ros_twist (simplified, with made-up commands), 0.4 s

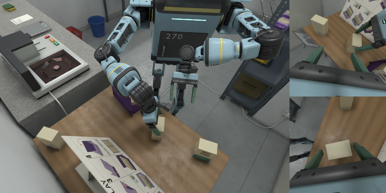R 583 -135 986, 4 40 -91, 99 -11 0, 97. L 483 -31 1035, 75 -7 -66, -9 -100 0, 87. Base. Camera 952 -207 1644, -62 0 -79, -3 100 3

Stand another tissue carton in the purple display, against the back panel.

right_twist: {linear: {x: 0.000, y: 0.001, z: -0.002}, angular: {x: 0.00, y: 0.00, z: 0.00}}
right_gripper: {position: 0.097}
left_twist: {linear: {x: 0.000, y: 0.000, z: 0.000}, angular: {x: 0.00, y: 0.00, z: 0.00}}
left_gripper: {position: 0.087}
cmd_vel: {linear: {x: 0.000, y: 0.000}, angular: {z: 0.000}}
